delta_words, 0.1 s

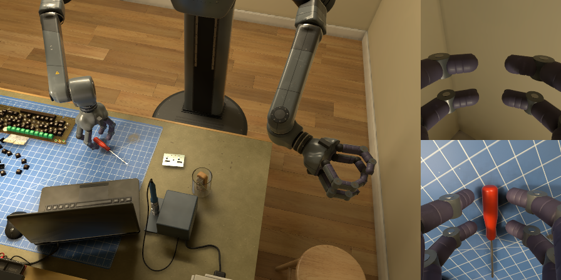R -372 1150 878, 0 100 0, 63 0 77, 37, tips 22 -28 176, 22 28 176, -22 28 176, -22 -28 176. L 440 795 487, 74 -2 -67, 67 0 74, 27, tips 22 23 156, 22 -23 156, -22 -23 156, -22 23 156. Camera 1188, 4 79 61, 100 -5 0

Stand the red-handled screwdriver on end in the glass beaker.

R down 14 tipaway 0 open 1t500500500i500500500m500500500r500500500 L right 0 close 1t500500500i500500500m500500500r500500500
